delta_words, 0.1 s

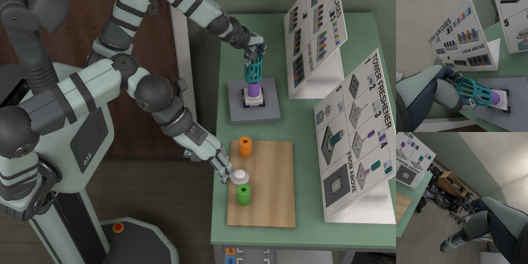R -38 876 624, 0 100 0, 87 0 -50, 81, tips 13 -10 103, 18 89 104, 3 90 105, -11 90 102. L 100 1107 1170, 1 100 1, -68 1 -74, 46, tips 13 -9 104, 18 -67 105, 3 -68 105, -11 -62 102. Base. Camera 2165, -5 78 63, 100 7 0

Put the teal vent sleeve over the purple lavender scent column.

R right 1 down 1 L right 2 down 17 tipnear 1 ccw 1 close 15t502471494i499518496m501510497r500502500 B500500500
